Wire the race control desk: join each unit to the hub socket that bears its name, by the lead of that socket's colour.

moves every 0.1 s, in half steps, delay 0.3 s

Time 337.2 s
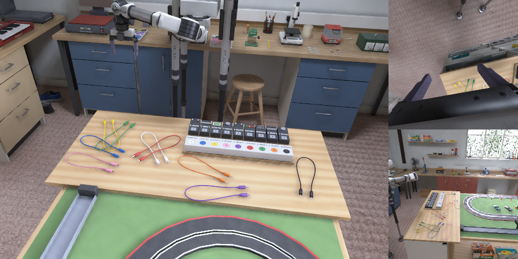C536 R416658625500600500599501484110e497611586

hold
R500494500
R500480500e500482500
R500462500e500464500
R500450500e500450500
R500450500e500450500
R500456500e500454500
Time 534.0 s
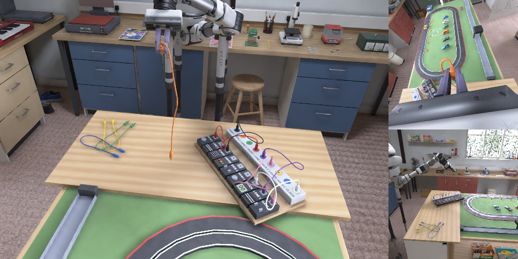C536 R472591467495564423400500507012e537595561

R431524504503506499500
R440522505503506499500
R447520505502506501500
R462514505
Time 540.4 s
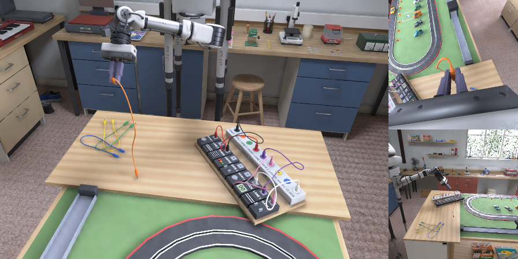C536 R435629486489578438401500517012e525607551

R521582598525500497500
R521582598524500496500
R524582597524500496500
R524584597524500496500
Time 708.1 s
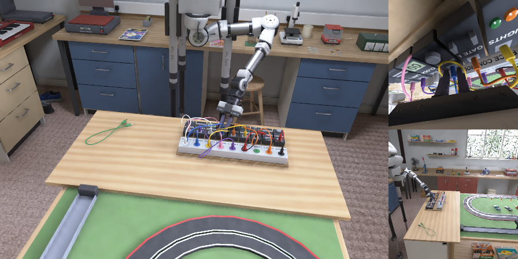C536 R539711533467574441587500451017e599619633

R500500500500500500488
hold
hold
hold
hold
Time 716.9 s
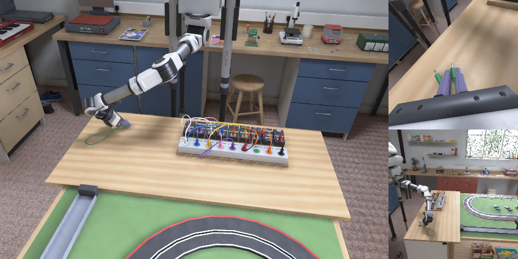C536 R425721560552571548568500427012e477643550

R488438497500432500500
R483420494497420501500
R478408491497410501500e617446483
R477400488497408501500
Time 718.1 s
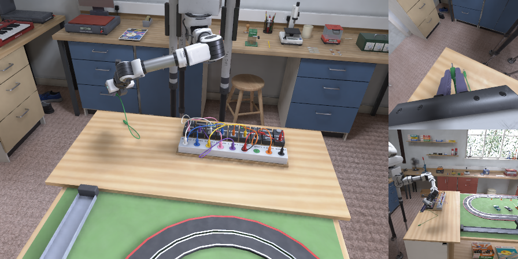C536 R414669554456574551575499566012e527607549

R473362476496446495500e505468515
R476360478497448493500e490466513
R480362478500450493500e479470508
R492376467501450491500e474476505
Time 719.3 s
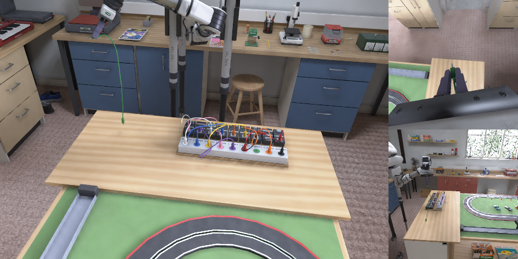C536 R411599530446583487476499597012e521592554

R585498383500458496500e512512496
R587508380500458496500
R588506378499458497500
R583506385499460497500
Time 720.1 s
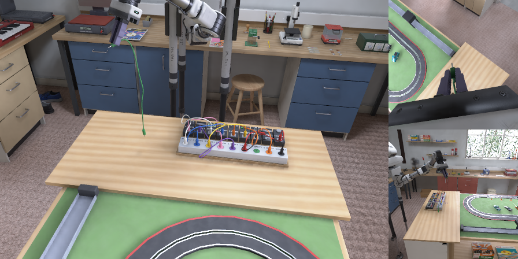C536 R441594487466586463425499566012e522593553

R545502439501480498500
R539502444498482499500
R535502451498484499500
R527502465498486499500
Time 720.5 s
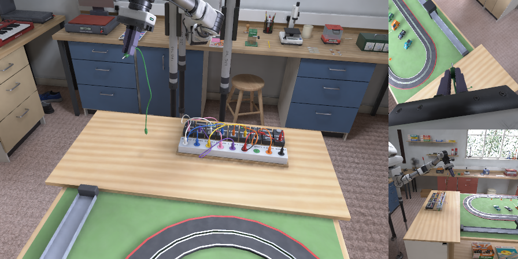C536 R454595470474587458414499551012e518592553

R516500477500492500500
R507500488500496500500
hold
R500500500
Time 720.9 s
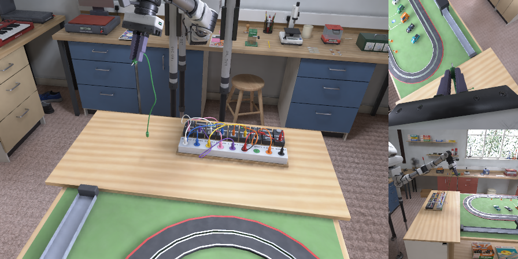C536 R460595461479587455409500542012e513591553

hold
hold
hold
B500502500
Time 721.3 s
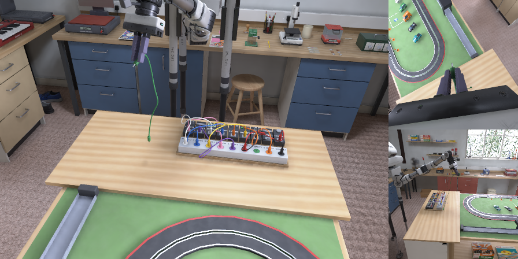C536 R461595460480587455409500541012e513591553

B501507500
B502514500
B503522500
B503530500
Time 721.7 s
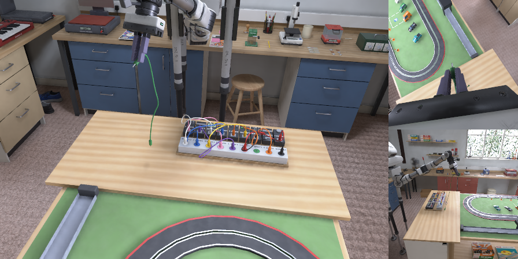C536 R461595460479587455409500541012e514591553

B504535500
B504539500
B504541500
B504543500
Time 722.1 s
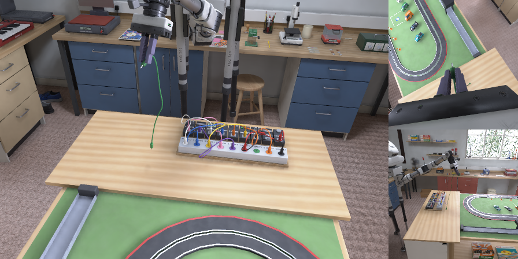C536 R470595458480587455409500541012e524591550

B505542501
B505540501
B504536500
B503531500
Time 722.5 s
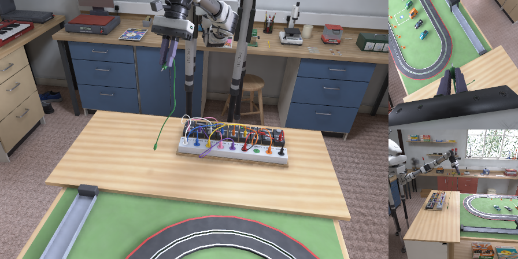C536 R486595454479587455409500541012e541591546

B503525500
B502518500
B501510500
hold
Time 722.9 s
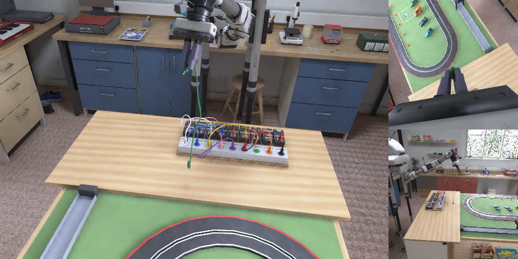C536 R501595450479587455409500541012e553591543

hold
hold
hold
hold
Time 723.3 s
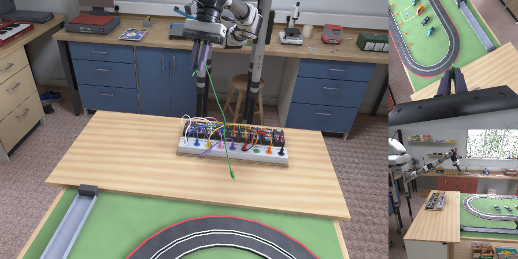C536 R504595449479587455409500541012e556591542

hold
hold
hold
hold
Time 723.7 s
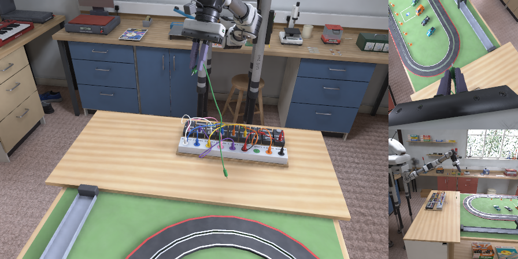C536 R504595449479587455409500541012e556591542

hold
hold
hold
hold
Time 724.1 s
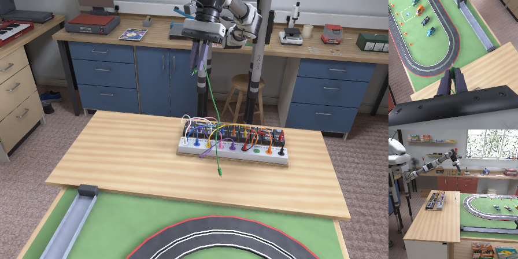C536 R504595449479587455409500541012e556591542

hold
hold
hold
hold
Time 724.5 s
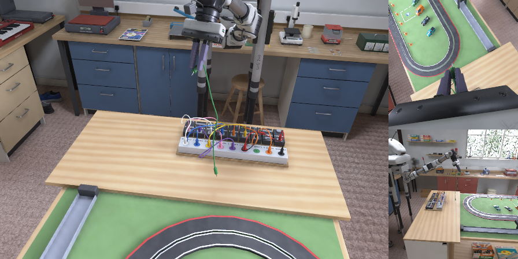C536 R504595449479587455409500541012e556591542

hold
hold
hold
hold
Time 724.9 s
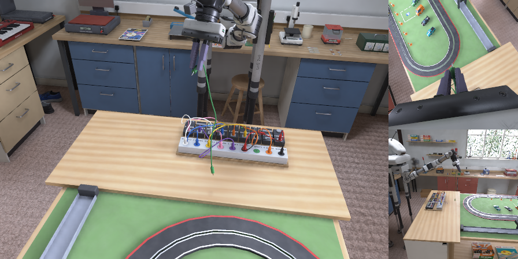C536 R504595449479587455409500541012e556591542

hold
hold
hold
hold
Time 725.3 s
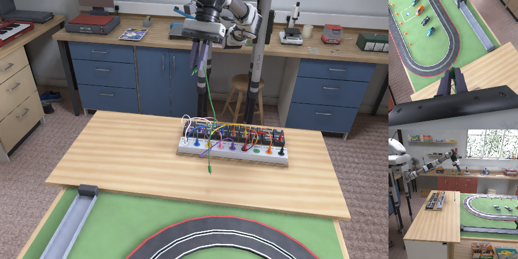C536 R504595449479587455409500541012e556591542

hold
hold
hold
hold
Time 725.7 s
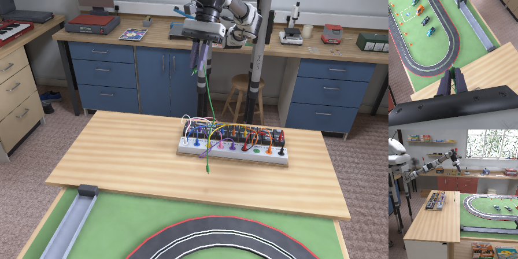C536 R504595449479587455409500541012e556591542

hold
hold
hold
hold
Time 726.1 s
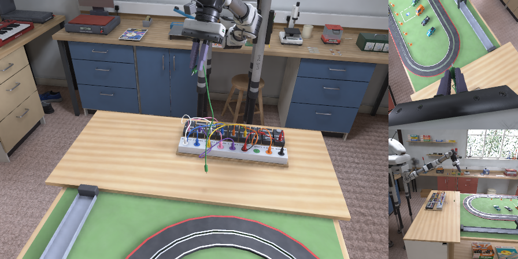C536 R504595449479587455409500541012e556591542

hold
hold
hold
hold
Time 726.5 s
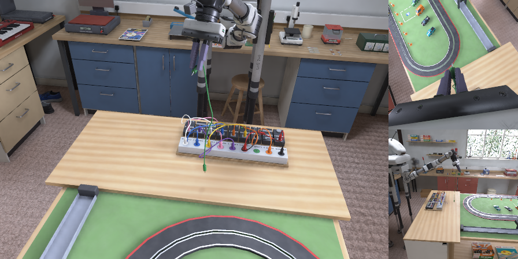C536 R504595449479587455409500541012e556591542

hold
hold
hold
hold
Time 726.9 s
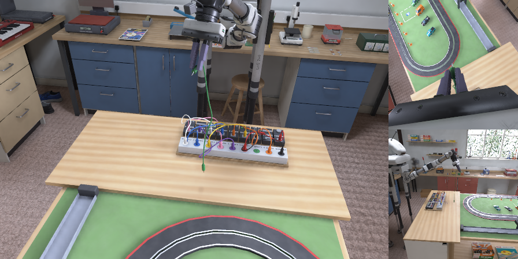C536 R504595449479587455409500541012e556591542

hold
hold
hold
hold
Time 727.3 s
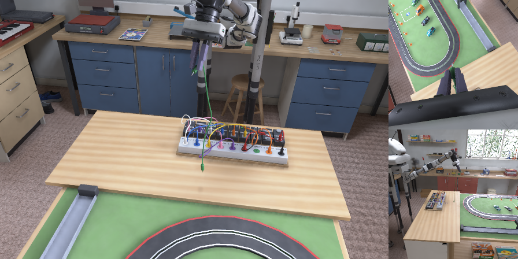C536 R504595449479587455409500541012e556591542

hold
hold
hold
R502524501500496500500
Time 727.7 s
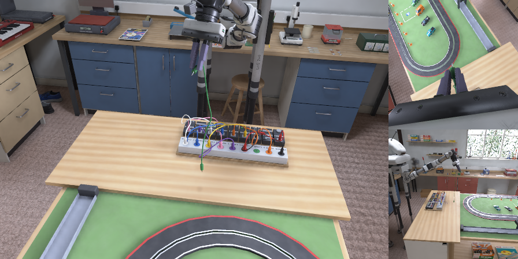C536 R504595449479587455409500541012e556591542

R505552503500492500500
R516590508503488499500
R532610517506484499500
R559608537514480497500
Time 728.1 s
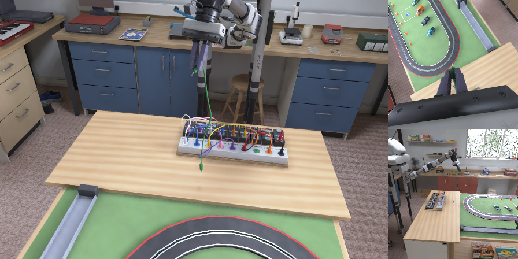C536 R504598449480587454408500539012e560593541

R586588556522480495500
R604566567530480493500
R611558571536480492500
R612556574543480491500
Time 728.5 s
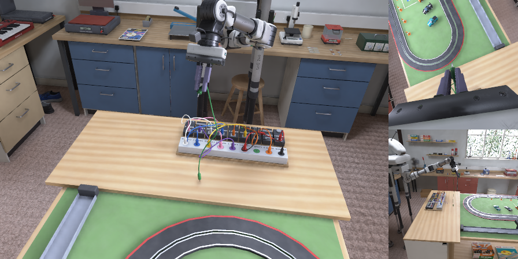C536 R512618454487589457404500528012e578602541

R610562573547480492500e553512521
R607568571551482494500e546500524
R601574568553482495500e541496525
R591584561552480497500e532500520
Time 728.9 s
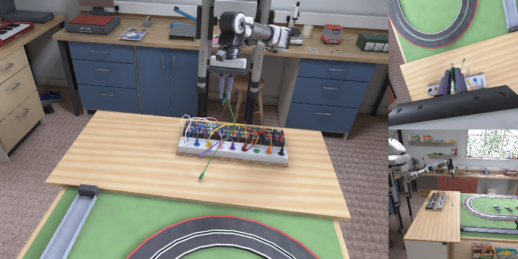C536 R534630468497598480401500515012e592606546

R581596555550480498500e523508512
R574606548547482501500e518520504
R567610544546482502500e511528497
R556614539547482503500e496536488
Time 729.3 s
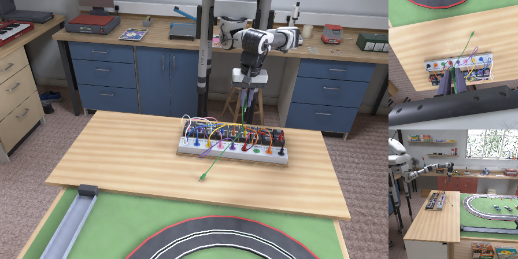C536 R554647481500599514400500501012e599606550

R547616534549484505500e476544474
R532620525550486507500e457570459
R519622514547490508500e439600450
R507618507536494506500e431602455
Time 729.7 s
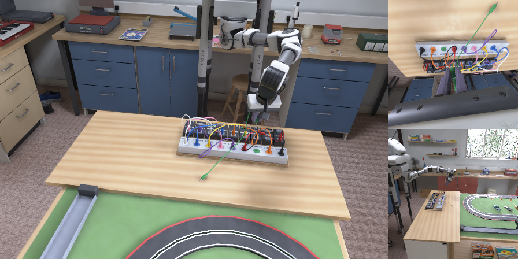C536 R566669490494589545401500488012e599613548

R501608503522498502500e436586470
R499580502509498501500e458556481
R499554502
R501526498
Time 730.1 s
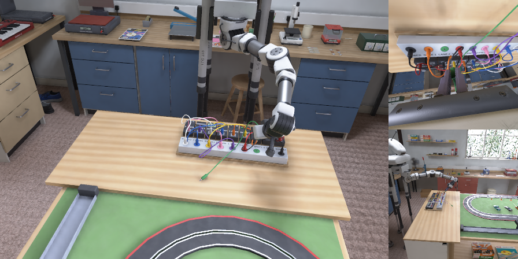C536 R570693492487571569402500482012e586632539

hold
hold
hold
hold
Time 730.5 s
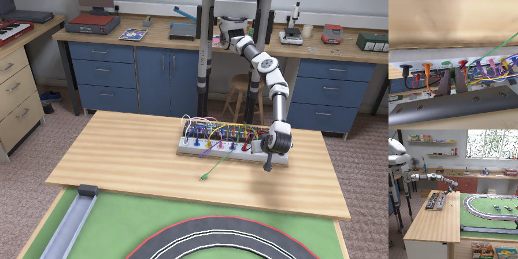C536 R570703492486570570402500481012e583637538

R501508506498500499500
R504514512497500498500
R511514524
R514508530
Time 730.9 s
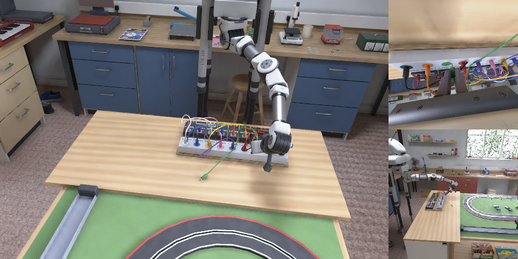C536 R570703493486570570402500481012e584636538

R516502531
R513500525
R508500517
hold
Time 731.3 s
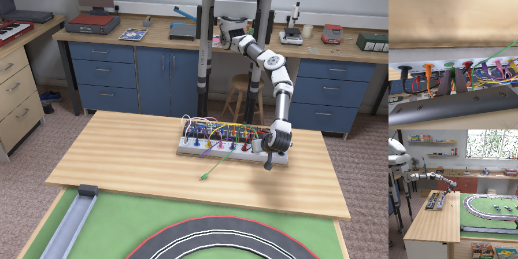C536 R573705498487571569402500481012e593633542

R500504500
R499508497
R500512500
R500512500
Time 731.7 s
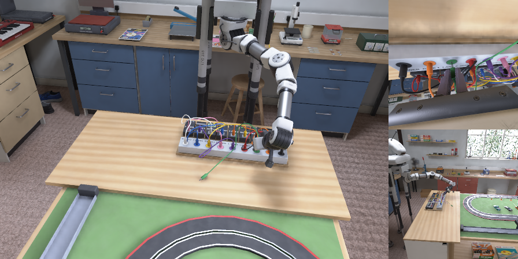C536 R574706500487571569402500481012e595632543

hold
R500506500
hold
hold
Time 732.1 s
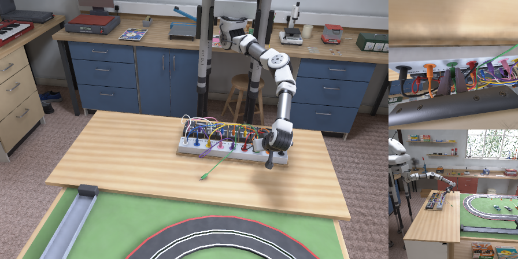C536 R574707500487571569402500481012e595633543

hold
R499514502
R500524500
R500528500
R500528500
R499524502
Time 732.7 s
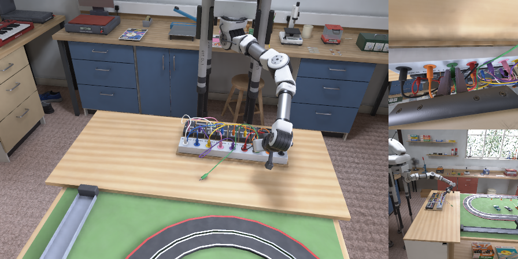C536 R574708500487571569402500481012e594635543

R499522502
R499512502
R499502502
R500498500
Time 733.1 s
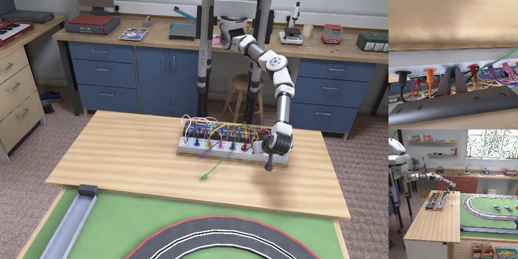C536 R574709500486570570402500481012e593636542

hold
hold
hold
R500498500500502500510
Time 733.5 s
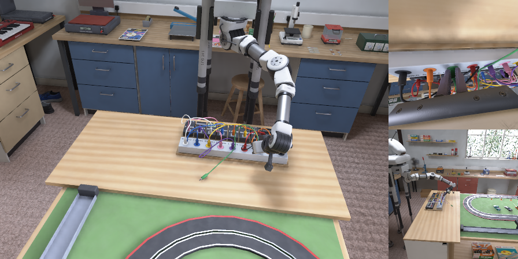C536 R574709500487571569402500481012e594635543

R500498500500502500509
hold
hold
hold
hold
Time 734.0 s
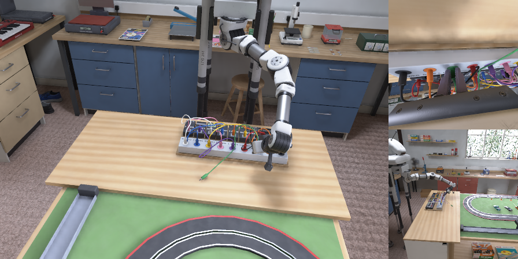C536 R574709500487571569402500482012e594635543

R501498498
R502490489
R504478479
R505464465
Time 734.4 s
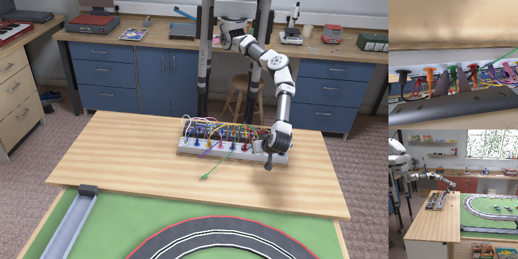C536 R574709500487571569402500482021e594635543

R509452459500500500507
R506446464
R503440476496500500500
R495416478479500496500e517398511
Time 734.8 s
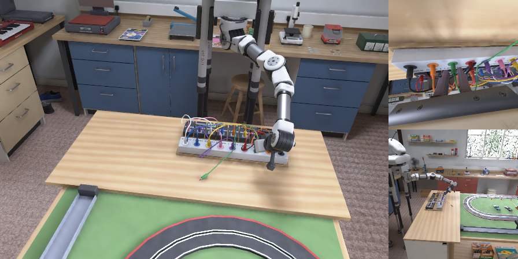C536 R575702494487571569402500482021e588635540

R487394475460502492500e541348533
R468396475441514492500e553336554
R447420476432528493500e563374570
R426448475427544497500e566426565
